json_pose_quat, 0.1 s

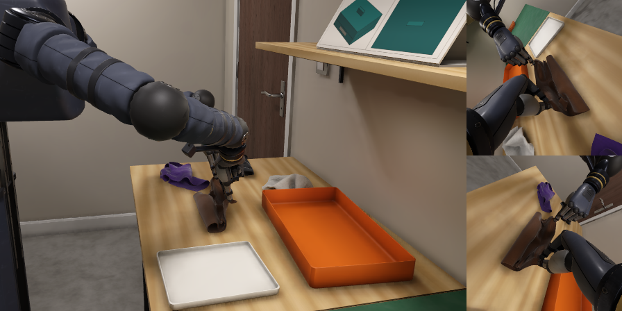R 485 -96 86, 17 1 -99, -3 100 1, 0, tips 14 40 125, 16 54 126, 6 45 63, -11 43 56, -22 42 51. L 481 81 87, 17 1 -99, -3 100 0, 0, tips 14 -44 125, 16 -57 126, 7 -45 63, -10 -43 56, -22 -42 51. Base. Camera 265 -1173 520, 20 94 -28, 98 -20 2
{"right": {"position": [0.485, -0.096, 0.086], "rotation": [0.085, -0.014, 0.996, 0.004], "gripper": 0.000, "thumb": [0.014, 0.040, 0.125], "index": [0.016, 0.054, 0.126], "middle": [0.006, 0.045, 0.063], "ring": [-0.011, 0.043, 0.056], "little": [-0.022, 0.042, 0.051]}, "left": {"position": [0.481, 0.081, 0.087], "rotation": [0.086, -0.016, 0.996, 0.002], "gripper": 0.000, "thumb": [0.014, -0.044, 0.125], "index": [0.016, -0.057, 0.126], "middle": [0.007, -0.045, 0.063], "ring": [-0.010, -0.043, 0.056], "little": [-0.022, -0.042, 0.051]}, "base": [0.000, 0.000, 0.000]}

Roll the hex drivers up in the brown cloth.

{"right": {"position": [0.482, -0.097, 0.090], "thumb": [0.016, 0.053, 0.121], "index": [0.018, 0.040, 0.121], "middle": [0.006, 0.044, 0.063], "ring": [-0.011, 0.043, 0.055]}, "left": {"position": [0.478, 0.081, 0.091], "thumb": [0.018, -0.066, 0.116], "index": [0.021, -0.034, 0.117], "little": [-0.021, -0.041, 0.051]}}
